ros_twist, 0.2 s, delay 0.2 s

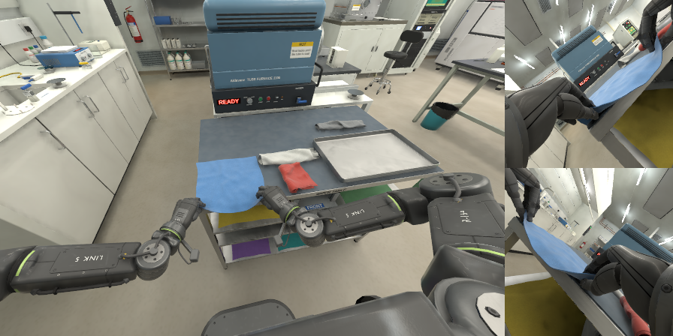R 447 -106 15, 58 27 -77, 69 33 64, 0, tips 13 34 103, 18 47 104, 4 48 104, -10 43 102, -23 45 92. L 451 93 16, 58 -27 -77, -70 32 -64, 0, tips 13 -34 106, 17 -45 106, 4 -40 107, -11 -38 102, -23 -40 92. Base. Camera 131 -16 506, 68 -13 -72, -19 -98 0

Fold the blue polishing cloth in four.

right_twist: {linear: {x: 0.018, y: 0.002, z: 0.045}, angular: {x: -0.09, y: 0.22, z: -0.11}}
right_gripper: {position: 0.000}
right_thumb: {thumb_x: 0.000, thumb_y: 0.000, thumb_z: 0.000}
right_index: {index_x: 0.000, index_y: 0.000, index_z: 0.000}
right_middle: {middle_x: 0.000, middle_y: 0.000, middle_z: 0.000}
right_ring: {ring_x: 0.000, ring_y: 0.000, ring_z: 0.000}
right_little: {little_x: 0.000, little_y: 0.000, little_z: 0.000}
left_twist: {linear: {x: 0.018, y: 0.002, z: 0.045}, angular: {x: 0.08, y: 0.19, z: 0.09}}
left_gripper: {position: 0.000}
left_thumb: {thumb_x: 0.000, thumb_y: 0.000, thumb_z: 0.000}
left_index: {index_x: 0.000, index_y: 0.000, index_z: 0.000}
left_middle: {middle_x: 0.000, middle_y: 0.000, middle_z: 0.000}
left_ring: {ring_x: 0.000, ring_y: 0.000, ring_z: 0.000}
left_little: {little_x: 0.000, little_y: 0.000, little_z: 0.000}
cmd_vel: {linear: {x: 0.000, y: 0.000}, angular: {z: 0.00}}
